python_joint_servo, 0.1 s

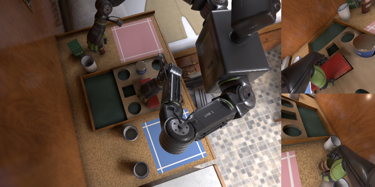R joints 97 43 -105 78 111 -48 -24, 590 -196 55, -2 -1 -100, 64 77 -2, 54, tips 15 13 124, 21 81 125, 4 82 125, -13 82 121, -27 84 109. L joints 114 26 -116 136 66 -81 124, 357 86 50, -9 0 -100, -98 -20 9, 51, tips 15 -13 124, 21 -79 125, 4 -79 125, -12 -79 122, -27 -77 109. Torso joints 373. Base. Camera 428 395 969, -3 -32 -95, -100 9 0
right.servo_j([1.697, 0.758, -1.837, 1.354, 1.945, -0.833, -0.411])
right.gripper.move(0.054)
right.move_thumb(0.015, 0.013, 0.124)
right.move_index(0.021, 0.081, 0.125)
right.move_middle(0.004, 0.082, 0.125)
right.move_ring(-0.013, 0.082, 0.121)
right.move_little(-0.027, 0.084, 0.109)
left.servo_j([1.983, 0.454, -2.033, 2.371, 1.154, -1.418, 2.162])
left.gripper.move(0.051)
left.move_thumb(0.015, -0.013, 0.124)
left.move_index(0.021, -0.079, 0.125)
left.move_middle(0.004, -0.079, 0.125)
left.move_ring(-0.012, -0.079, 0.122)
left.move_little(-0.027, -0.077, 0.109)
torso.move(0.373)
base.move(0.000, 0.000, 0.000)

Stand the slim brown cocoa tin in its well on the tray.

right.servo_j([1.697, 0.758, -1.837, 1.355, 1.945, -0.833, -0.411])
right.gripper.move(0.052)
right.move_thumb(0.015, 0.015, 0.124)
right.move_index(0.021, 0.079, 0.125)
right.move_middle(0.004, 0.079, 0.125)
right.move_ring(-0.013, 0.079, 0.121)
right.move_little(-0.027, 0.081, 0.109)
left.servo_j([1.984, 0.453, -2.031, 2.372, 1.155, -1.419, 2.163])
left.gripper.move(0.036)
left.move_thumb(0.014, -0.031, 0.122)
left.move_index(0.021, -0.070, 0.124)
left.move_middle(0.004, -0.075, 0.124)
left.move_ring(-0.013, -0.075, 0.121)
left.move_little(-0.027, -0.075, 0.109)
